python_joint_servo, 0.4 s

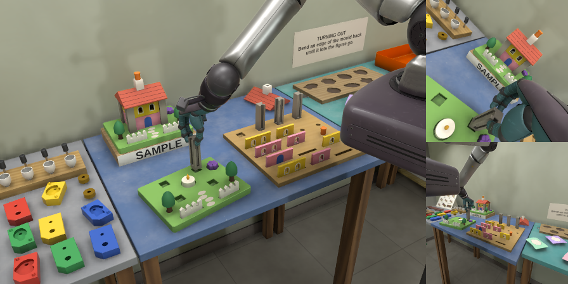R joints 16 76 50 101 49 -52 -69, 566 174 106, 1 0 -100, 100 -3 1, 18, tips 15 29 124, 23 63 125, 7 61 126, -10 42 58, -22 41 52. Torso joints 860. Base. Camera -181 748 671, 64 -56 -52, -67 -74 -4
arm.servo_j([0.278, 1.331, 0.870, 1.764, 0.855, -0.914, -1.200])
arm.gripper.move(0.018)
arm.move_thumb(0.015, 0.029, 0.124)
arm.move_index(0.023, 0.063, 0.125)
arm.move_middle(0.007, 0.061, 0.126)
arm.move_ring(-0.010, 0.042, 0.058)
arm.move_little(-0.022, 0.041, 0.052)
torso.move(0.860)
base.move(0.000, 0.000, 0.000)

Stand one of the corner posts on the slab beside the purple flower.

arm.servo_j([0.274, 1.347, 0.860, 1.757, 0.837, -0.912, -1.188])
arm.gripper.move(0.003)
arm.move_thumb(0.015, 0.037, 0.122)
arm.move_index(0.023, 0.060, 0.124)
arm.move_middle(0.006, 0.056, 0.124)
arm.move_little(-0.021, 0.041, 0.052)
